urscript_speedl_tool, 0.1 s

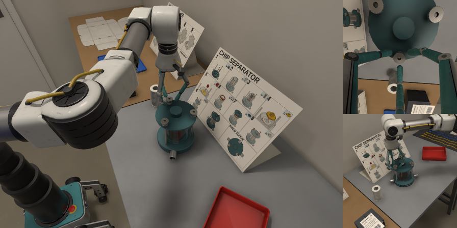R -15 531 595, 0 100 0, -100 0 0, 40, tips 0 -27 199, 23 13 199, -22 13 199. Base. Camera 705, -1 72 70, 100 1 0

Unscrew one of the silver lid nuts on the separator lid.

speedl(in_tool([0.005, 0.002, 0.004, 0.00, 0.01, 2.20]), a=5)
rq_move(197)
set_thumb([0.000, 0.000, 0.000])
set_index([0.000, 0.000, 0.000])
set_middle([0.000, 0.000, 0.000])
set_base([0.000, 0.000, 0.00])
